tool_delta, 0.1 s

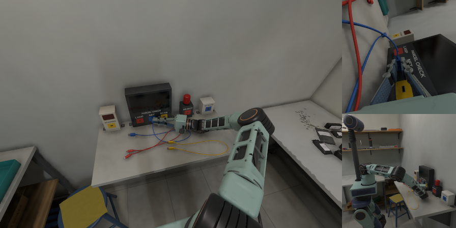R -90 630 633, -99 2 17, -2 -100 1, 12. Base. Camera 681, 0 67 74, 100 0 0

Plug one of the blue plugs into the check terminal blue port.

R488500505498498500488
